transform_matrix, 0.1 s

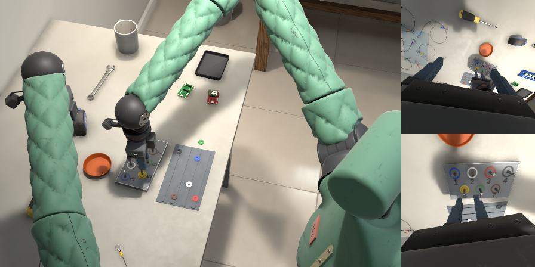R 620 -242 72, -5 0 -100, 2 -100 0, 27. L 773 -138 293, 0 0 -100, 0 -100 0, 110. Camera 367 578 1254, 7 -62 -78, -99 -12 1
right matrix: 0.999 0.019 -0.051 0.620 0.019 -1.000 -0.001 -0.242 -0.051 0.000 -0.999 0.072; gripper: 0.027
left matrix: 1.000 0.001 -0.002 0.773 0.001 -1.000 0.002 -0.138 -0.002 -0.002 -1.000 0.293; gripper: 0.110

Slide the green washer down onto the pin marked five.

right matrix: 0.965 0.260 -0.041 0.595 0.260 -0.966 -0.015 -0.266 -0.044 0.004 -0.999 0.072
left matrix: 1.000 0.001 -0.001 0.773 0.001 -1.000 0.002 -0.138 -0.001 -0.002 -1.000 0.293
